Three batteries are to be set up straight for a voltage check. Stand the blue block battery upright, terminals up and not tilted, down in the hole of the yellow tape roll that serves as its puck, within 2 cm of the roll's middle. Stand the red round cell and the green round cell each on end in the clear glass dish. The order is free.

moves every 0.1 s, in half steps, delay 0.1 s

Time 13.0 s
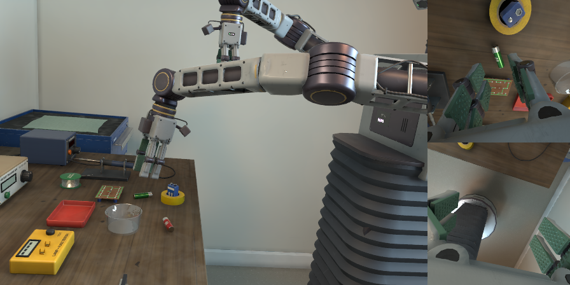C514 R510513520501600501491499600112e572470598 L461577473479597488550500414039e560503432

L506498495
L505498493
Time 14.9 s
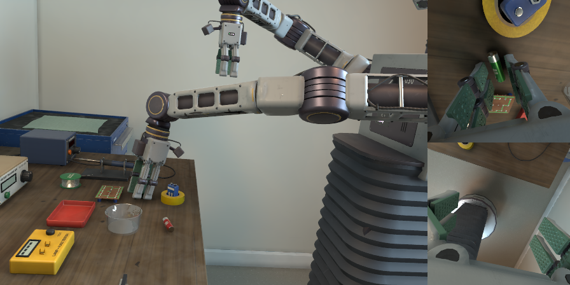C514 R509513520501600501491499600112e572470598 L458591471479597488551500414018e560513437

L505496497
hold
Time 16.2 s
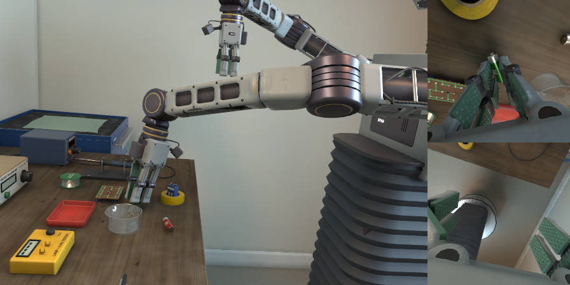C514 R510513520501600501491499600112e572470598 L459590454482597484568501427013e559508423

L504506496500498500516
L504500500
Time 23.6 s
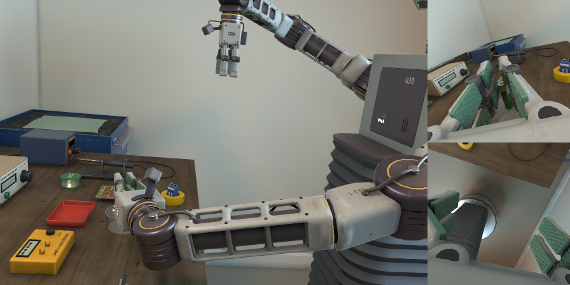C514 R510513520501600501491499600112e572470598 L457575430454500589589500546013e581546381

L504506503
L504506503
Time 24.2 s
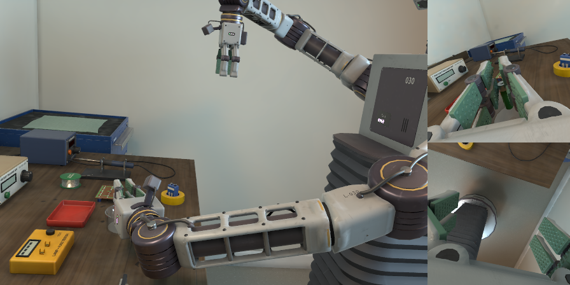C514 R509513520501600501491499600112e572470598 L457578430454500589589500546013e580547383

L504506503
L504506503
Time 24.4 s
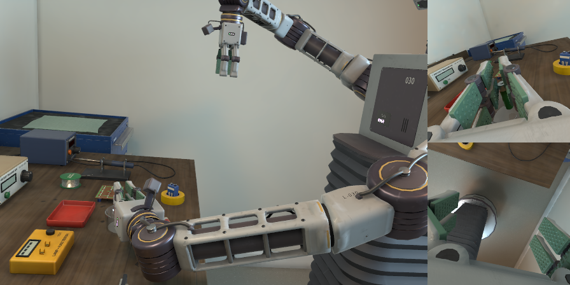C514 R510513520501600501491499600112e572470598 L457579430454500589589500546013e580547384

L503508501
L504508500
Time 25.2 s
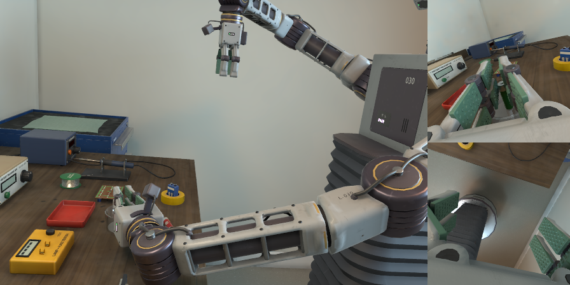C514 R509513520501600501491499600112e572470598 L457582430454500589589500546013e579548386

hold
hold
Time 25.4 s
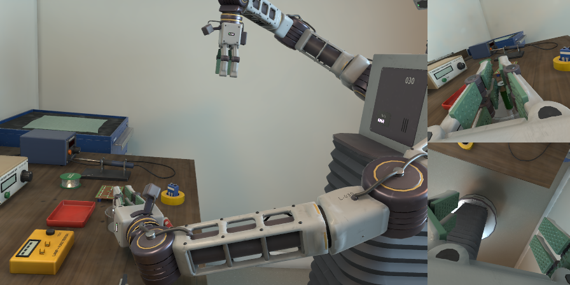C514 R509513520501600501491499600112e572470598 L457582430454500589589500546013e579548386

L504496503500500500517
hold
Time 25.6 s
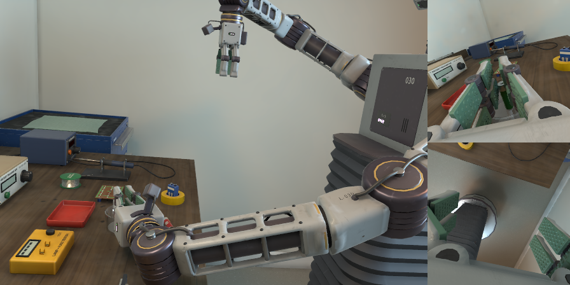C514 R510513520501600501491499600112e572470598 L457582430454500589589500546016e579548386

hold
hold
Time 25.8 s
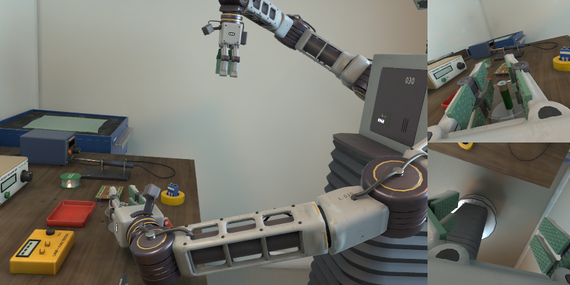C514 R509513520501600501491499600112e572470598 L457582430454500589589500546030e579548386

L504494500
L504494500
L504492500
L507484496
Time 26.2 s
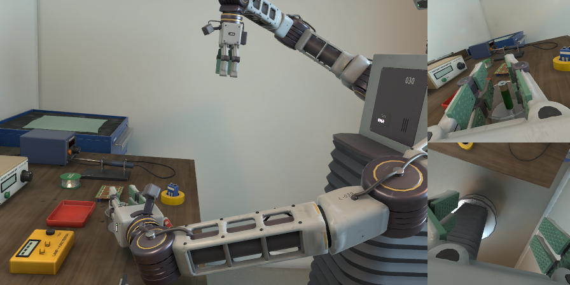C514 R510513520501600501491499600112e572470598 L457582430454500589589500546030e579548386

L511474490500500500510
L516462483
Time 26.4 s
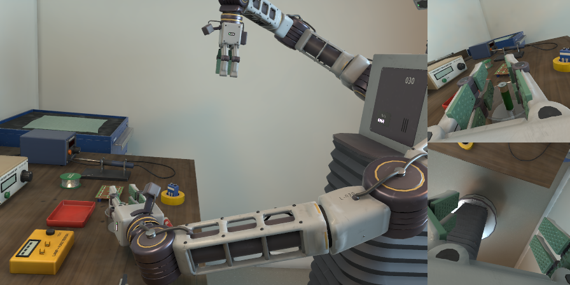C514 R509513520501600501491499600112e572470598 L457580430454500589589500546030e581547383

L519458484492502497500
L521462494479508488500
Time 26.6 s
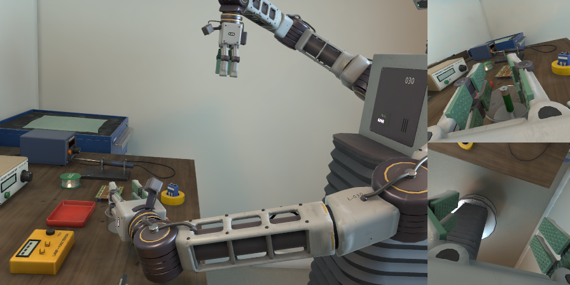C514 R509513520501600501491499600112e572470598 L459576427454501589589500546040e583546378

L525468505468512480500
L528478515460514478500
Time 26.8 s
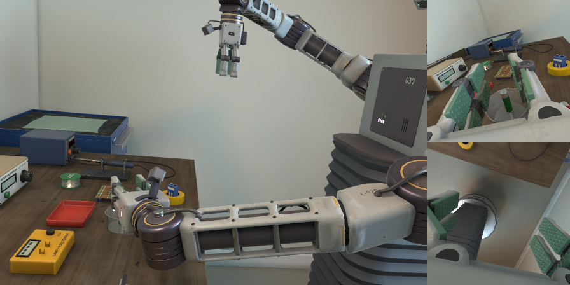C514 R510513520501600501491499600112e572470598 L461572427457512590590499543040e584539372

L530484519455514478500
L529490521453514479500
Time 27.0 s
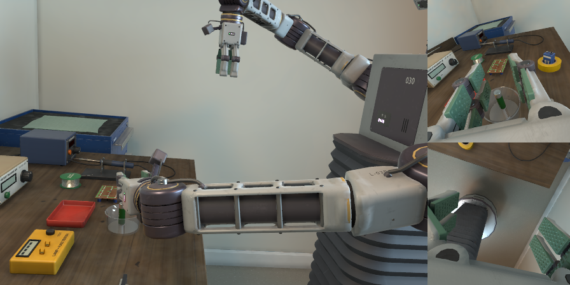C514 R510513520501600501491499600112e572470598 L465571429465534587592497538040e584531369

L528494524452512479500
L526498525450510480500
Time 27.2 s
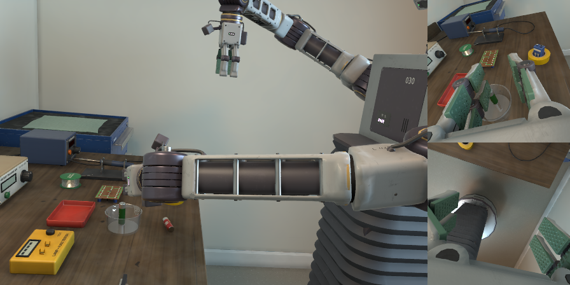C514 R510513520501600501491499600112e572470598 L467570432472552581594496535040e582524369

L526498525448508481500
L527500527448506481500e468428534
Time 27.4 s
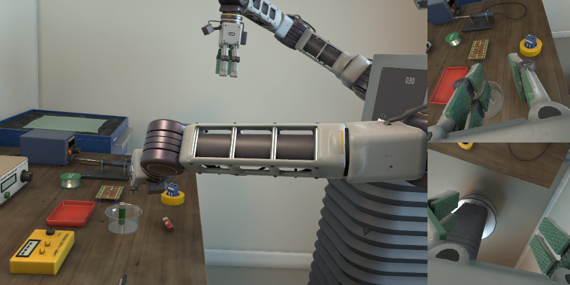C514 R509513520501600501491499600112e572470598 L469571433477565573594496533040e579516370

L525502528449504483500
L523502529447502484500
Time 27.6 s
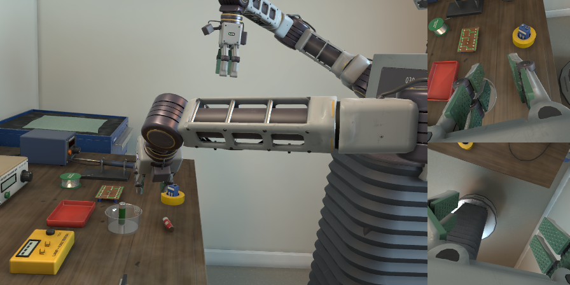C514 R510513520501600501491499600112e572469598 L472571437484582556595496532040e576508374

L523508529447498484500
L522510527447496484500
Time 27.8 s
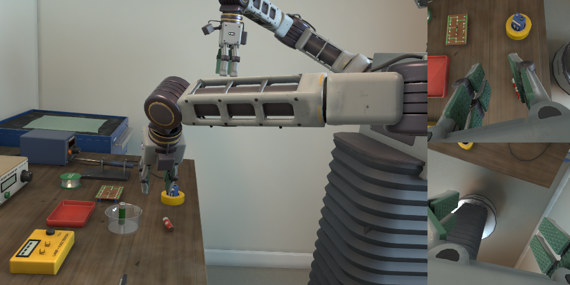C514 R510513520501600501491499600112e572470598 L474572439488590543594497533040e573502379

L521512523450494485500
L516512519458494488500
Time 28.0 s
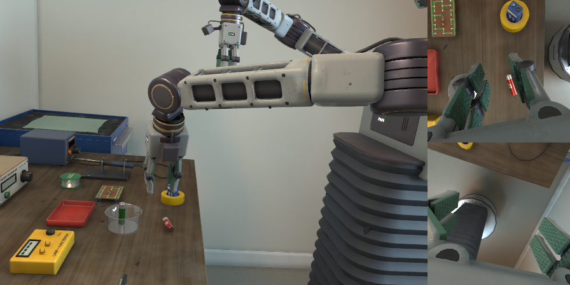C514 R509513520501600501491499600112e572470598 L476573441493597524594498535040e569498387

L512514514466494490500
L509514509477496494500
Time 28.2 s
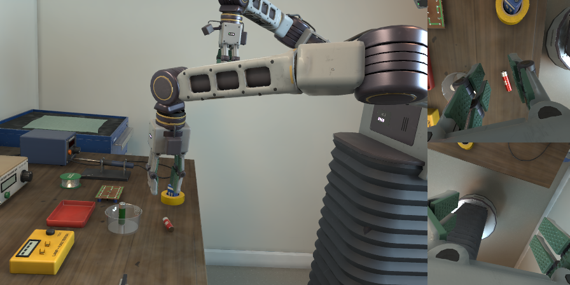C514 R509513520501600501491499600112e572470598 L477575443497600509592499538040e566496394

L506508504487498496500
L504502500
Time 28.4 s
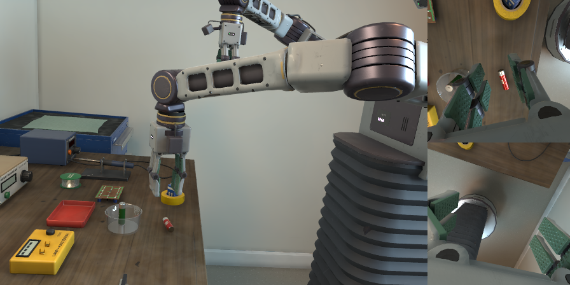C514 R509513520501600501491499600112e572470598 L478577444499600501592500539040e565496397

hold
hold
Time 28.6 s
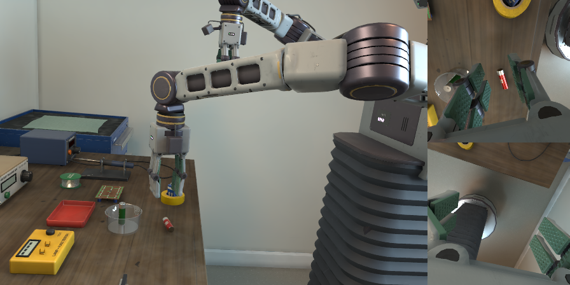C514 R510513520501600501491499600112e572470598 L478577444500600500592500540040e565496397

hold
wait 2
L504498498
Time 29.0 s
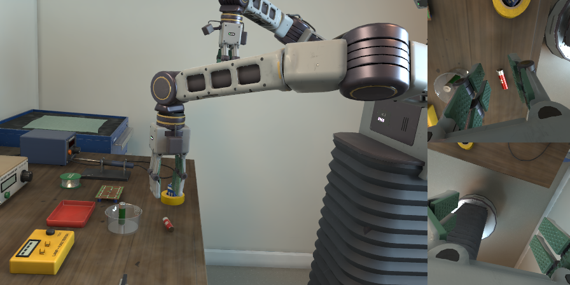C514 R509513520501600501491499600112e572470598 L478577444500600500592500540040e565496397

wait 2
L501510497500500500489
L500528496
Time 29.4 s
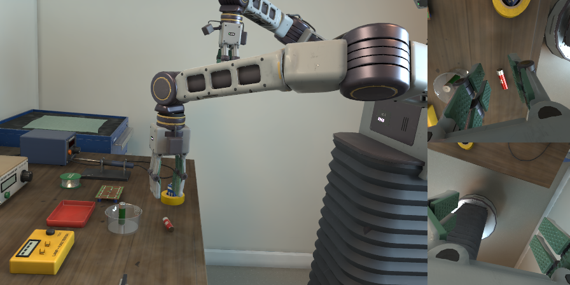C514 R510513520501600501491499600112e572470598 L478577444500600500592500540040e565497397

L500550496
L501560497
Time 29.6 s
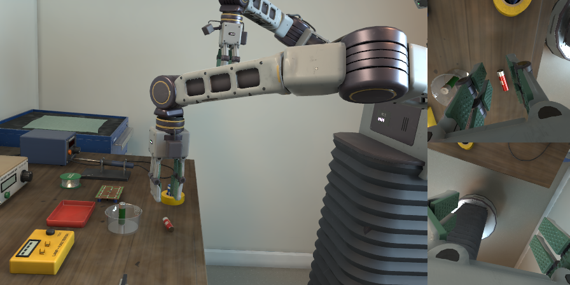C514 R510513520501600501491499600112e572470598 L478582443500600500592500540029e564500398

L502550499e494524519
L502528499e495516516
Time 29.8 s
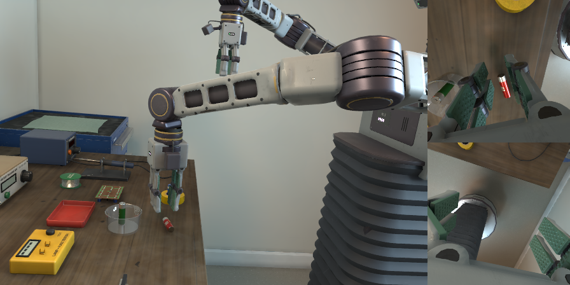C514 R509513520501600501491499600112e572470598 L477590443500600500592499539029e564502399

L502512499
L502504499500500500471
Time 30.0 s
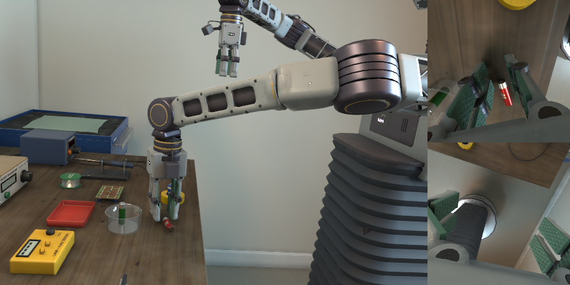C514 R509513520501600501491499600112e572470598 L477592443500600500592500539029e563503400

L502500499
hold
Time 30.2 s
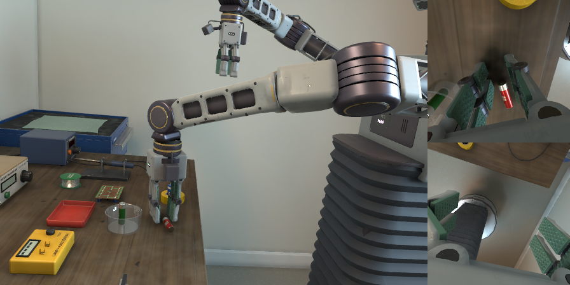C514 R510513520501600501491499600112e572470598 L477592443500600500592499540027e563503400

hold
hold
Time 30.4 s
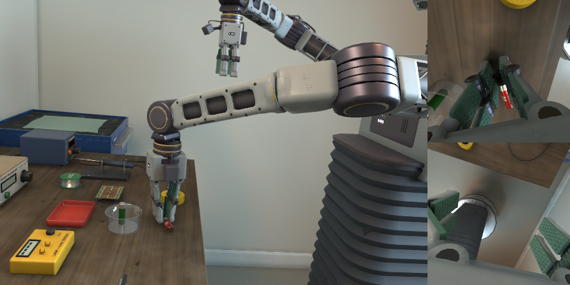C514 R510513520501600501491499600112e572470598 L477593443501600500592499539013e563503400

hold
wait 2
L504494498
